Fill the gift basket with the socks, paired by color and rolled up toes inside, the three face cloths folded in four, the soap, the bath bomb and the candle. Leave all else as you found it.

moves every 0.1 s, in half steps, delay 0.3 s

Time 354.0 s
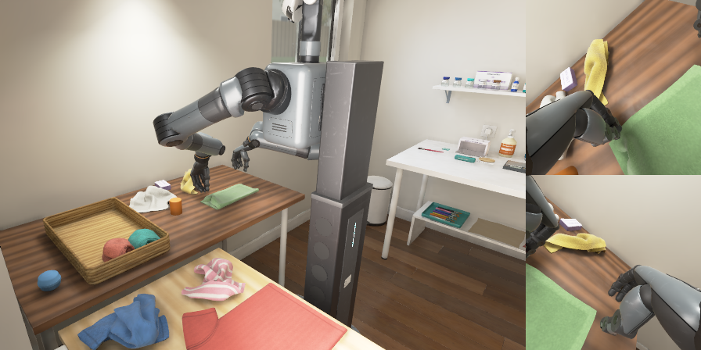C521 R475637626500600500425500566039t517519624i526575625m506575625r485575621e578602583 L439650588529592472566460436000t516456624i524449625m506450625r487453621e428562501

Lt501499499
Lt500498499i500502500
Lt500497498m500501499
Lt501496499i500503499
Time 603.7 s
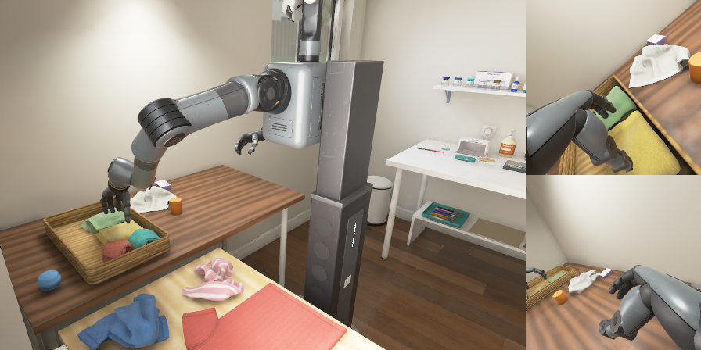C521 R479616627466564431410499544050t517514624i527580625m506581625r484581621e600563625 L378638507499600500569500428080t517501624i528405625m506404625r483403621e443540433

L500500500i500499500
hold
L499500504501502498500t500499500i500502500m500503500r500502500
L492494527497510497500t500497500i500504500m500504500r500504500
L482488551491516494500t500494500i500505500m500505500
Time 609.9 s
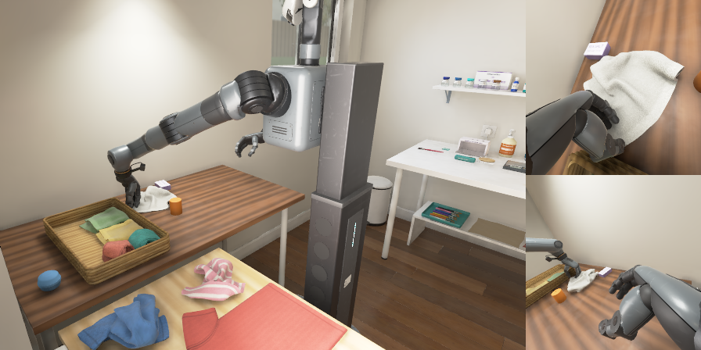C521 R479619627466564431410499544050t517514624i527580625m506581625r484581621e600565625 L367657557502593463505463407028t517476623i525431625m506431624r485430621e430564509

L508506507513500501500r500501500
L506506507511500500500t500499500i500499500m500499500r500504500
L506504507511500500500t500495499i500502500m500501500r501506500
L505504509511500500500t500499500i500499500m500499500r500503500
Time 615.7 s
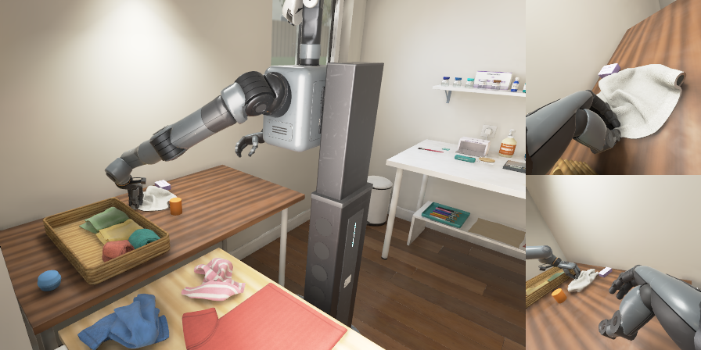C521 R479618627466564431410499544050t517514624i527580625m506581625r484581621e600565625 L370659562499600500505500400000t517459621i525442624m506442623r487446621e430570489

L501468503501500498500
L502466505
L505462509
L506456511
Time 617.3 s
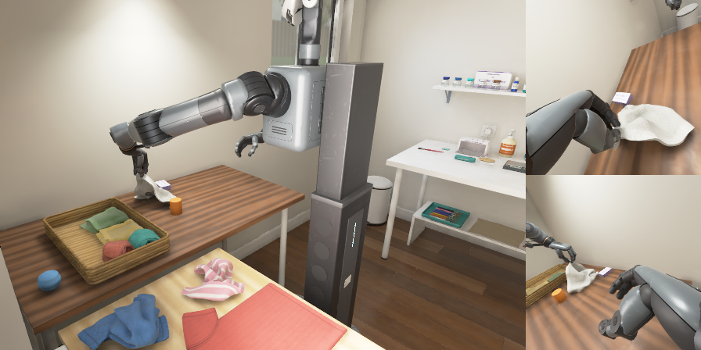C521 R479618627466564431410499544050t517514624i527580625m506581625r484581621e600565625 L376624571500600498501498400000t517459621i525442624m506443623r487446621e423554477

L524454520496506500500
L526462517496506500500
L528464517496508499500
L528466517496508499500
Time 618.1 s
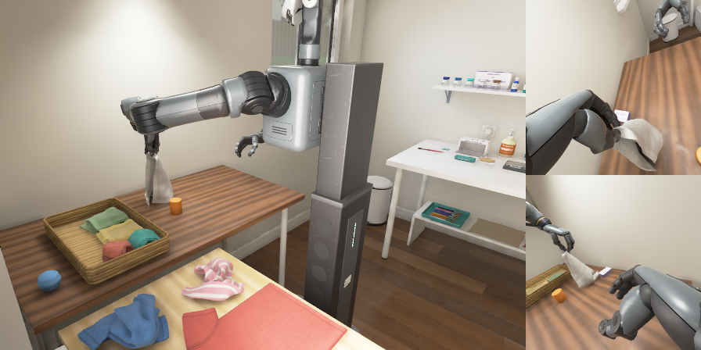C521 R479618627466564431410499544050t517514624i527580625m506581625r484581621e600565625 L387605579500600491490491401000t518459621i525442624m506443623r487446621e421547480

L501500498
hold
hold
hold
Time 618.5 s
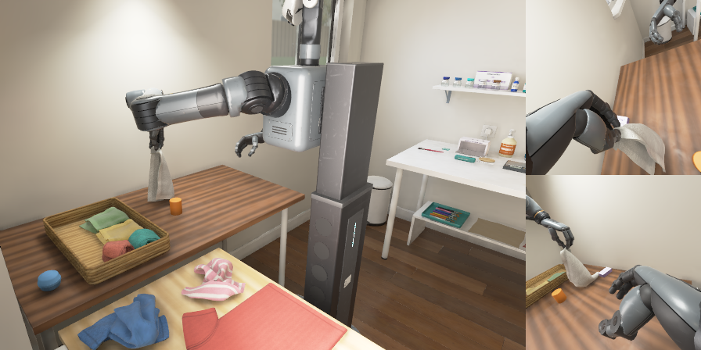C521 R479618627466564431410499544050t517514624i527580625m506581625r484581621e600565625 L390601581499599489487489401000t518459621i525442624m506443623r487446621e421546481

hold
L500500500
hold
hold
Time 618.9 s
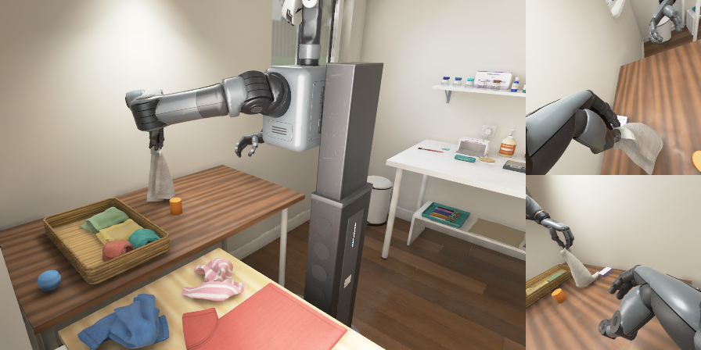C521 R479618627466564431410499544050t517514624i527580625m506581625r484581621e600565625 L390601581500599489487489401000t518459621i525442624m506443623r487446621e421546481

L510496502499504502500
R499500502 L528490505497508503500e497490501
R497500501497498501500 L538484507495512502500e497486503
R497500501 L540484507495514502500
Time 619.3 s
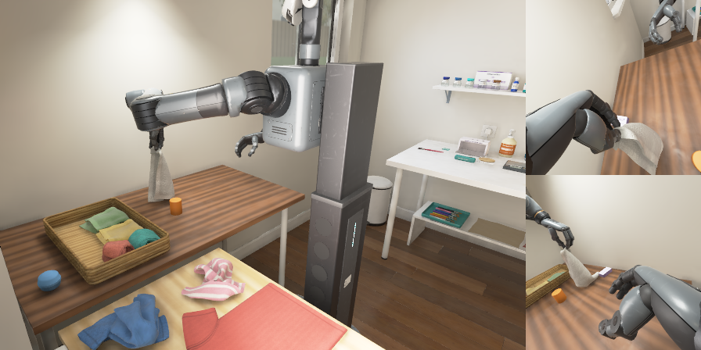C521 R479618627466564431410499544050t517514624i527580625m506581625r484581621e600565625 L390601581500599489487489401000t518459621i525442624m506443623r487446621e421546481

R497500501 L543486506494514500500
R497500501497500501500 L543484506494514500500
R497500501 L541484505495514502500
R497500501497498501500 L540486507495514502500
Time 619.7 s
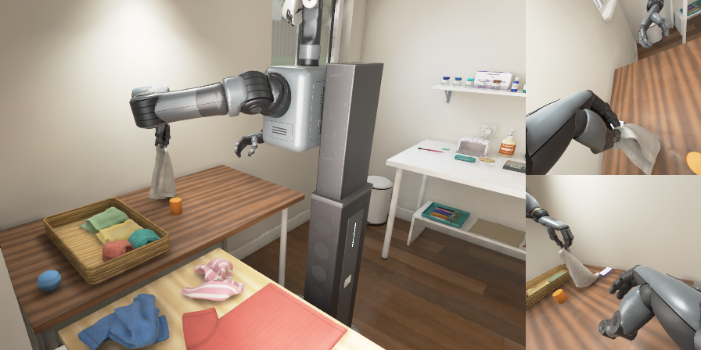C521 R478618627466563430410500543050t517514624i527580625m506581625r484581621e599566625 L398598582496599486478485404000t518459621i525442624m506443623r487446621e420544482

R495500502m500499500 L543486506493516502500
R495502502497498501500r500499500 L544484502492522503500
R495502502497498501500i500499500 L543484500492524503500
R495500502497498501500 L544484498492524503500
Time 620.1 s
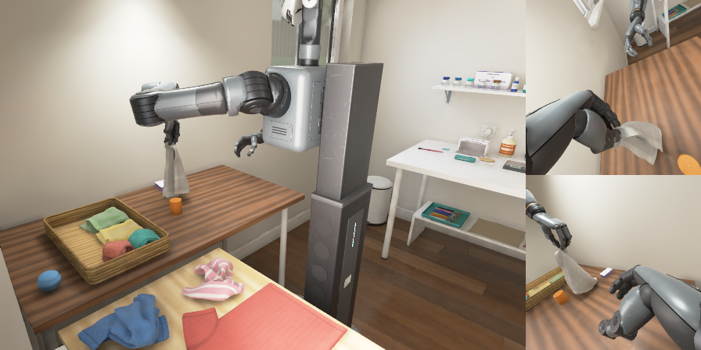C521 R477618627466562429410500543050t517514624i527580625m506581625r484581621e598567625 L406596583494598483470482407000t518459621i525442624m506443623r487446621e420543483

R495500502497498501500 L543484500491526505500
R495500502497498501500 L545486501491526505500
R494502504497498503500t500501500 L545486501492526503500
R494502504495498502500 L544484498492526503500
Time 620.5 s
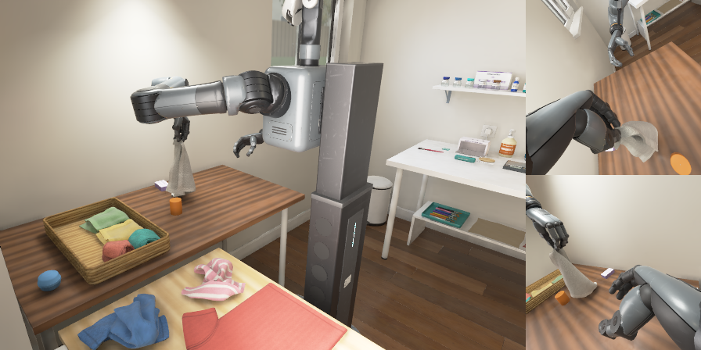C521 R476619628467560427409500541049t517514624i527580625m506580625r484580621e597569625 L415592583488597479455475414000t518459621i525442624m506443623r487446621e419541486

R495502502496498500500 L537484499491526505500
R496500500497498501500r500499500 L529484503493526506500
R494500500497498501500i500499500m500499500 L525484503496526505500e500486517
R495500502497498501500 L523484502498528506500
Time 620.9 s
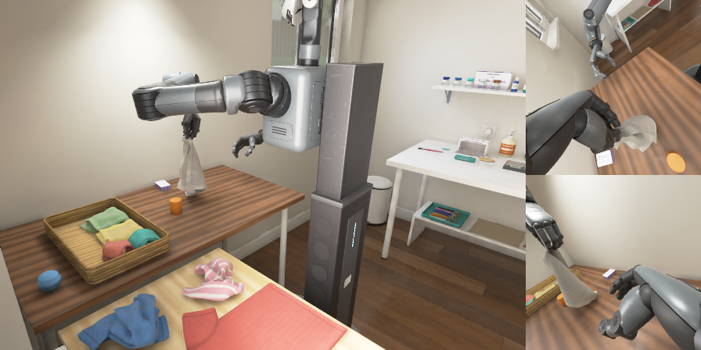C521 R475619629467557425408500540049t517514624i527580625m506580625r484580621e594571625 L424589583480595476440469426000t518458621i525442624m506443623r487446621e419540490

R495502502497498501500 L522484504497528507500
R496502500497496501500 L522484504495528507500
R496502500 L523482502496526505500
R495500502497498501500 L523484502496526505500
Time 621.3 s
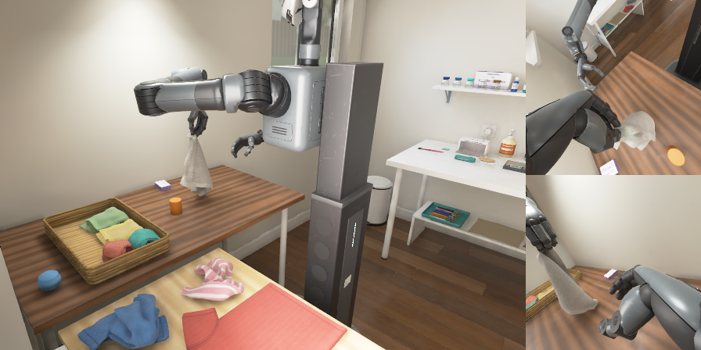C521 R474619629468555423408500538048t517514624i526579625m506579625r485579621e592573624 L430585584470593479427463443000t518458621i525442624m506443623r487446621e419537496

R496500500497498501500 L523484502495528507500
R496500500497498501500r500499500 L523484502495528507500
R495500502497498501500t500503500i500498500m500499500 L523482502498528506500
R497500503497498501500t500507499i500496500m500498500 L523484502496528505500
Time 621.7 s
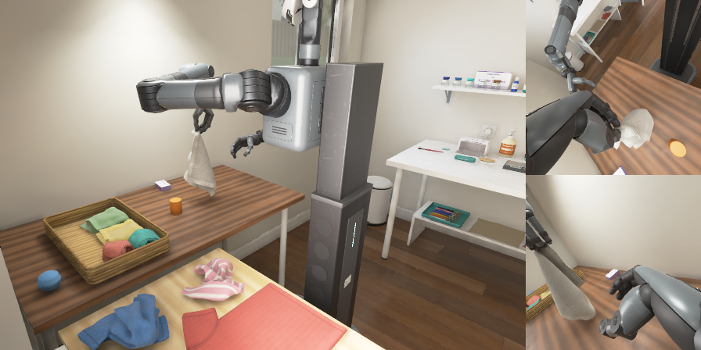C521 R473619629469554421407500536048t517514624i526579625m506579625r485579621e590574624 L434581585462591483418458460000t518458621i525442624m506443623r487446621e420535500

R497502503497498501500t500502500i500498500m500499500 L518486503498528506500
R496502500497498501500t500499500i500501500 L513490505500528506500
R494502500497498501500 L509494504500528506500
R493500502497498501500i500501500 L507496503500530506500
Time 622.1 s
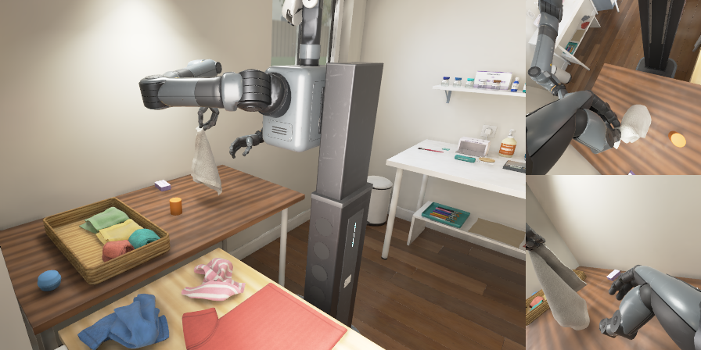C521 R472620630470552420406500535044t517517624i526577625m506578625r485578621e588575624 L439578586456589488414454477000t518458621i525442624m506443623r487446621e420534503

R495500502497498501500 L507494503500530504500
R495502502 L509494504500528504500
R496502500497498501500 L509494504502528505500
R496502500 L507496503502530507500e502490507
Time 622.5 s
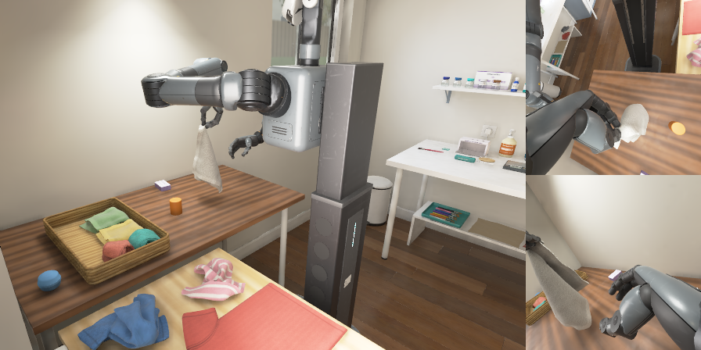C521 R471620630471550418406500533044t517517624i526578625m506577625r485578621e586576624 L441577587450587499414450496000t518458621i525442624m506443623r487446621e421533506

R495502502497498501500 L507496503500530506500e500486504
R495502502r500499500e491504501 L507494503500530504500e502494505
R495500502497498501500e487498501 L507492503500530504500
R496502500 L507494503500528504500
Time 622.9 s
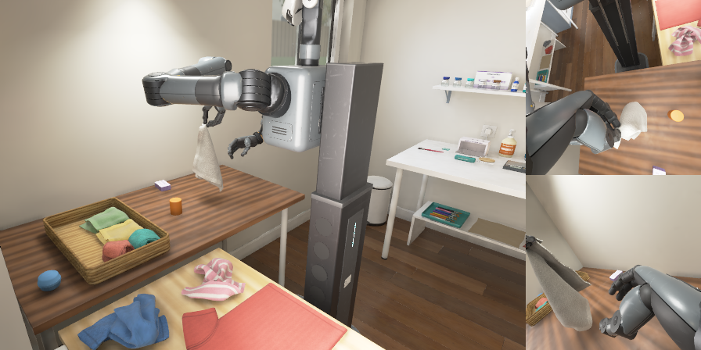C521 R470620630472548417405500532045t517516624i526578625m506577625r485578621e584578624 L442575588448584511417446514000t518458621i525442624m506443623r487446621e421532507

R494502500497498501500 L509496506502528507500
R496502500 L507496505502530507500
R497500501498498499500 L506496502500522504500
hold
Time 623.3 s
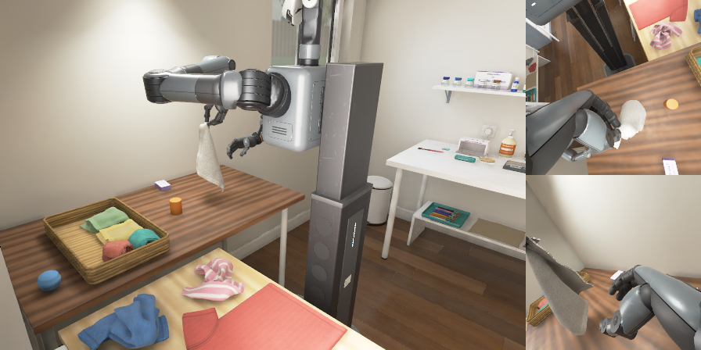C521 R469620630473547416405500531045t517516624i526578625m506577625r485577621e582578624 L444574589448583523424444532000t518458621i525442624m506443623r487446621e421531508

R498500499 L500498500500502500500
hold
hold
hold
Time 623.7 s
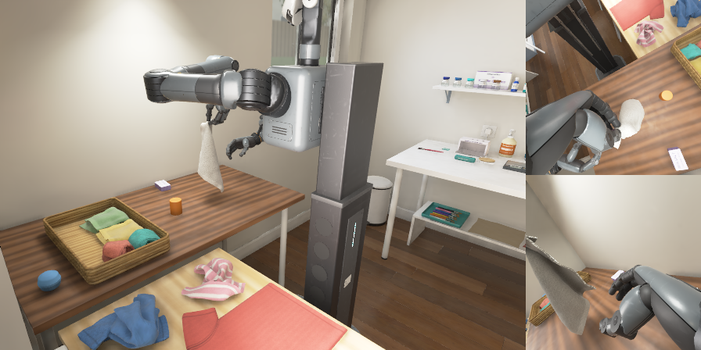C521 R468621631474546415404500530045t517516624i526578625m506577625r485577621e580578624 L445573590450581531432441543000t518458621i525442624m506443623r487446621e421530509

hold
hold
L501500498
hold
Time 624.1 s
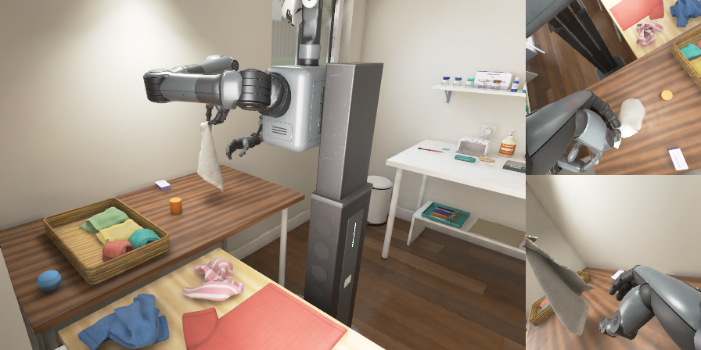C521 R468621631474546415404500530045t517516624i526578625m506577625r485577621e580578624 L445573590450581531432441543000t518458621i525442624m506443623r487446621e421530509

hold
L500500500
hold
hold
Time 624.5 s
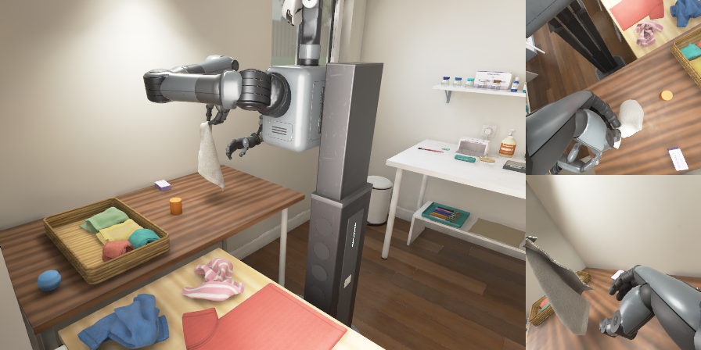C521 R468621631474546415404500530045t517516624i526578625m506577625r485577621e580578624 L445573590450581531432441543000t518458621i525442624m506443623r487446621e421530509

hold
hold
hold
hold
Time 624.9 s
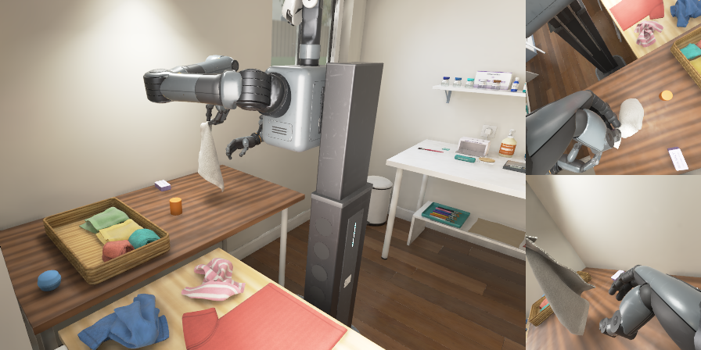C521 R468621631474546415404500530045t517516624i526578625m506577625r485577621e580578624 L445573590450581531432441543000t518458621i525442624m506443623r487446621e421530509

hold
hold
hold
hold
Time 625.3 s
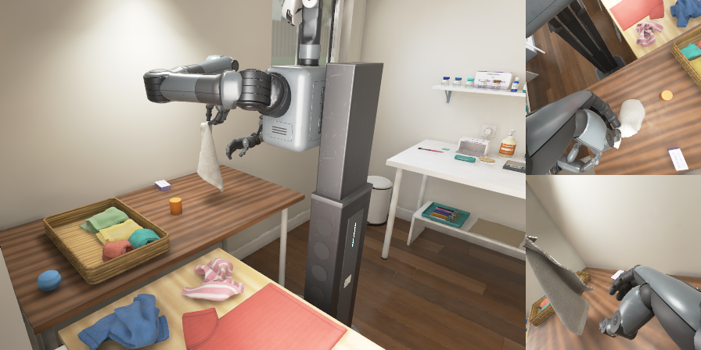C521 R468621631474546415404500530045t517516624i526578625m506577625r485577621e580578624 L445573590450581531432441543000t518458621i525442624m506443623r487446621e421530509

hold
hold
hold
hold
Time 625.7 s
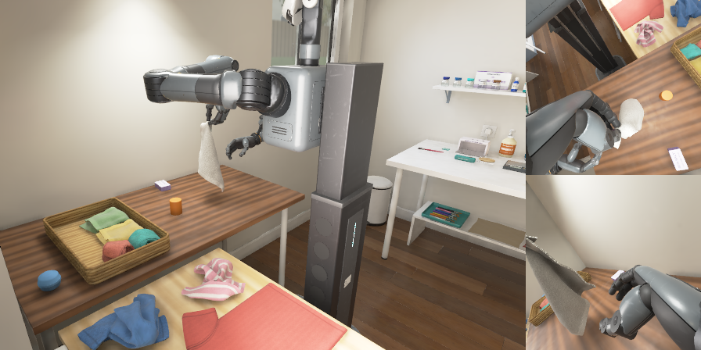C521 R468621631474546415404500530045t517516624i526578625m506577625r485577621e580578624 L445573590450581531432441543000t518458621i525442624m506443623r487446621e421530509

hold
hold
hold
hold
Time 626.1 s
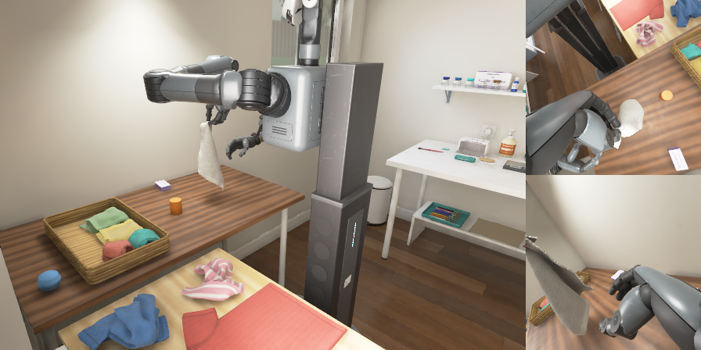C521 R468621631474546415404500530045t517516624i526578625m506577625r485577621e580578624 L445573590450581531432441543000t518458621i525442624m506443623r487446621e421530509

hold
hold
hold
hold
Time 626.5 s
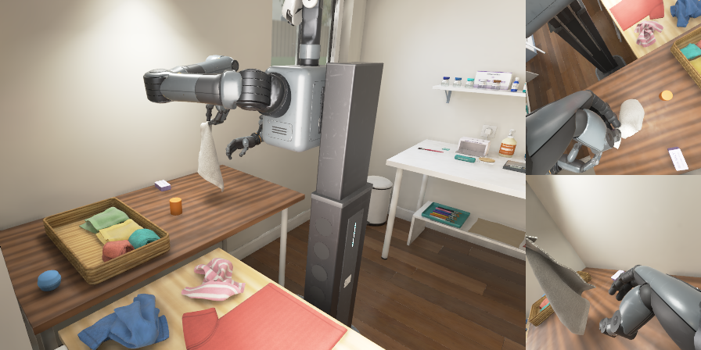C521 R468621631474546415404500530045t517516624i526578625m506577625r485577621e580578624 L445573590450581531432441543000t518458621i525442624m506443623r487446621e421530509

hold
hold
R492500493497498501500t500501500 L507500492
R486500486i500499500m500499500 L514500486
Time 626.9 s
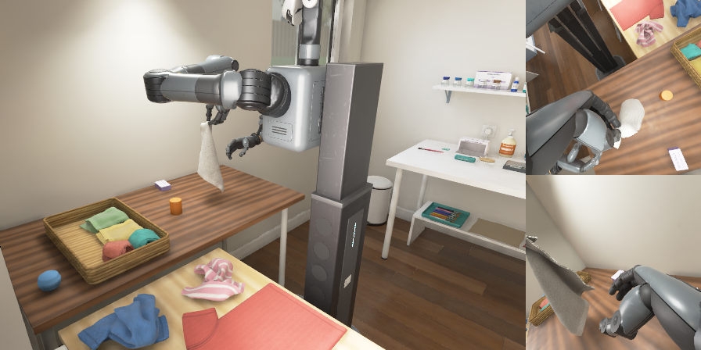C521 R468621631474546415404500530045t517516624i526578625m506577625r485577621e580578624 L445573590450581531432441543000t518458621i525442624m506443623r487446621e421530509

R483502483495498502500 L516498482
R483502483495498502500 L517498483
R481502484496496500500 L517500483
R482500484497496501500 L516500482
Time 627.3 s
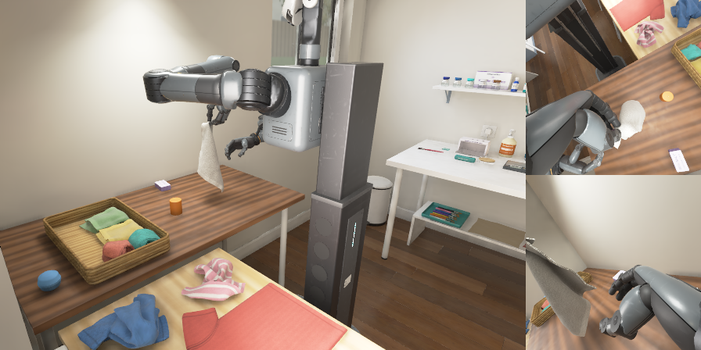C521 R466621629474544414404500529044t517517624i526577625m506577625r485577621e579579624 L447573589450581531432441543000t518458621i525442624m506443623r487446621e421530508

R482500484497498503500 L516500482
R482502484496498500500t500501500i500499500r500499500 L517500483
R482502484496498500500 L517498483
R482500484495498502500 L515498484
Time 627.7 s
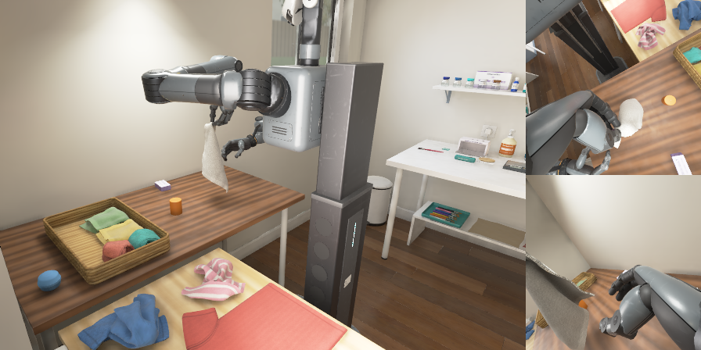C521 R462621626476541412404500526043t517517624i526577625m506577625r485577621e575581623 L450573585450581531432441543000t518458621i525442624m506443623r487446621e421531506

R489500489497498501500 L508500490
L503500497
hold
hold
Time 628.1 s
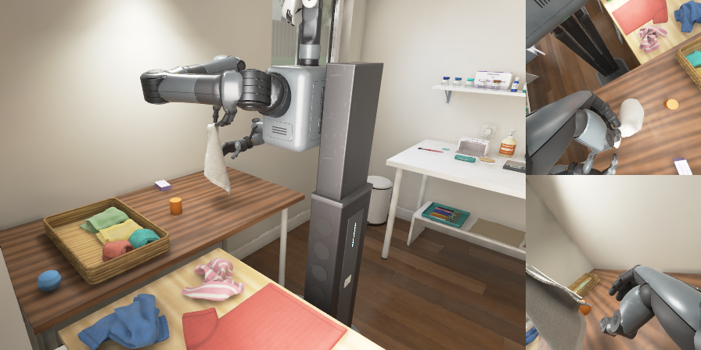C521 R458621622477537410403500525042t517518624i526576625m506577625r485577621e570583622 L454573582450581531432441543000t518458621i525442624m506443623r487446621e420531504

hold
hold
hold
hold
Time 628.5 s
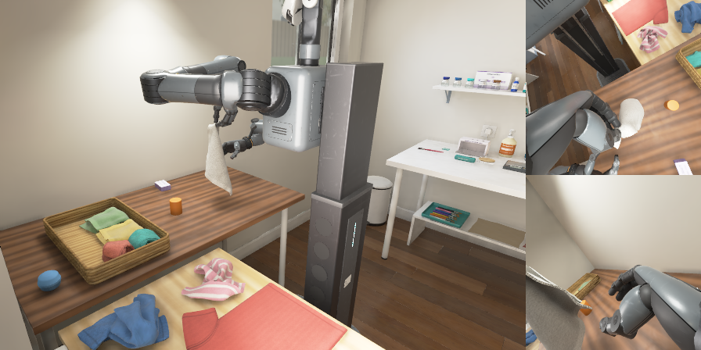C521 R458621622477537410403500524042t517518624i526576625m506577625r485577621e570583622 L454573581450581531432441543000t518458621i525442624m506443623r487446621e420531505

hold
hold
hold
hold
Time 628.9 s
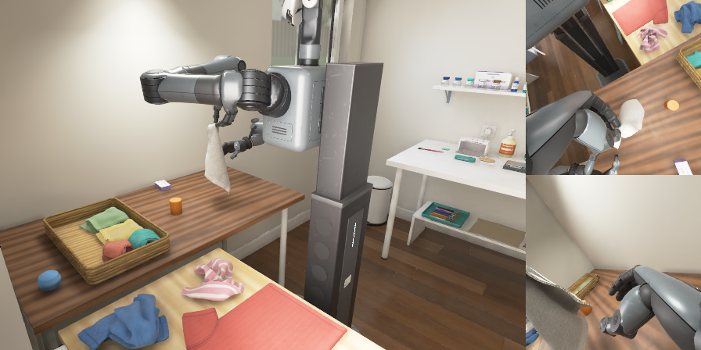C521 R458621622477538410403500524042t517518624i526576625m506577625r485577621e570583622 L454573581450581531432441543000t518458621i525442624m506443623r487446621e420531505

hold
hold
hold
hold
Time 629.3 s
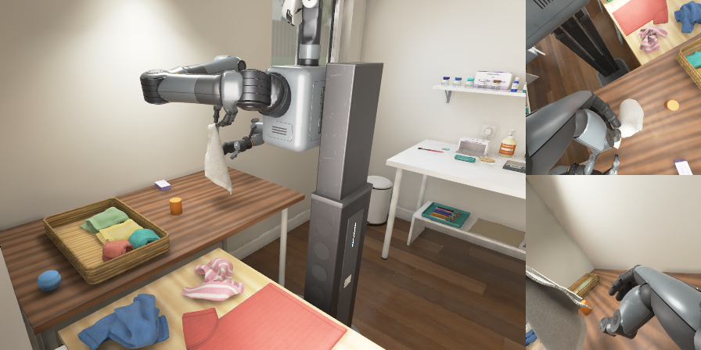C521 R458621622477538410403500524042t517518624i526576625m506577625r485577621e570583622 L454573581450581531432441543000t518458621i525442624m506443623r487446621e420531505

hold
hold
R497502481498506510500r500498500
R491504462496514520500t500505500i500497500m500499500r500497500
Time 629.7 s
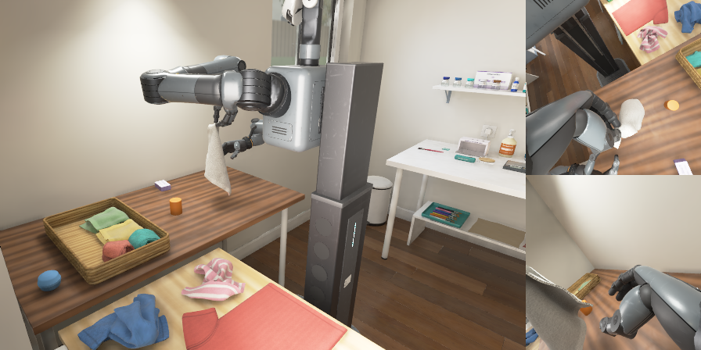C521 R458621622477538410403500524042t517518624i526576625m506577625r485577621e570583622 L454573581450581531432441543000t518458621i525442624m506443623r487446621e420531505

R488504454495516524500t500502500i500498500m500498500
R488502454496516526500t500503500m500499500r500497500
R490502455496516526500t500507499i500496500m500497500
R490504455496516522500t500502500i500498500m500496500e513534451
